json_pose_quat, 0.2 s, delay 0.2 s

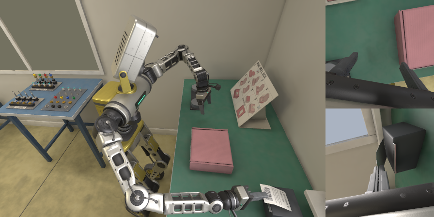R 704 -190 119, 88 47 -12, -11 -6 -99, 0. L 404 240 163, 22 -4 -97, -20 -98 -1, 100. Base. Camera 492 -593 858, -31 70 -64, 93 35 -8
{"right": {"position": [0.704, -0.190, 0.119], "rotation": [0.569, -0.642, 0.385, -0.342], "gripper": 0.000}, "left": {"position": [0.404, 0.240, 0.163], "rotation": [0.007, 0.988, -0.103, 0.112], "gripper": 0.100}, "base": [0.000, 0.000, 0.000]}

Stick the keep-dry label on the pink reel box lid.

{"right": {"position": [0.665, -0.160, 0.155], "rotation": [0.550, -0.666, 0.407, -0.298]}}
